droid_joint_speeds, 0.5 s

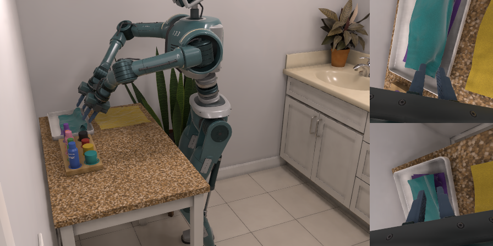R joints 90 34 -125 92 -135 53 -12, 578 -220 65, 56 -15 -82, -83 -17 -53, 22. L joints 82 8 -114 85 44 -55 18, 540 -36 64, 56 -14 -82, -83 -17 -54, 22. Torso joints 462. Base. Camera 390 1714 785, -16 -90 -40, -98 18 -1

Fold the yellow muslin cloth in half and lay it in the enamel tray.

[0.18, 0.16, 0.01, 0.31, 0.16, 0.14, -0.10, 0.77, 0.12, 0.05, 0.09, 0.26, 0.16, -0.19, 0.02, 0.77, 0.000, 0.000, 0.000, 0.000]
